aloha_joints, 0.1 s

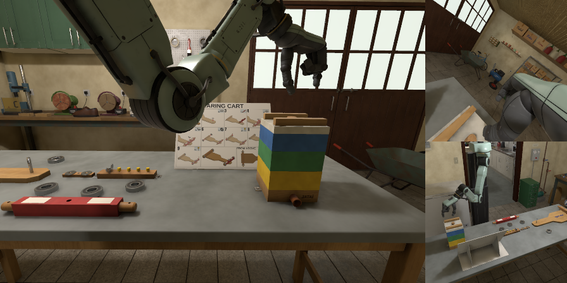R joints 47 28 109 -26 -89 23, 463 -529 341, 5 -27 -96, 16 -95 27, 43, tips 20 13 148, 20 98 150, 8 53 89, -13 48 80. Torso joints 772. Camera -97 -208 325, 96 -9 -26, -9 -100 1
[0.816, 0.489, 1.901, -0.457, -1.560, 0.394, 0.37, 0.020, 0.013, 0.148, 0.020, 0.098, 0.150, 0.008, 0.053, 0.089, -0.013, 0.048, 0.080, 0.772]

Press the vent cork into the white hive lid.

[0.814, 0.491, 1.899, -0.458, -1.562, 0.394, 0.37, 0.019, 0.013, 0.148, 0.020, 0.098, 0.150, 0.008, 0.053, 0.089, -0.013, 0.048, 0.079, 0.772]
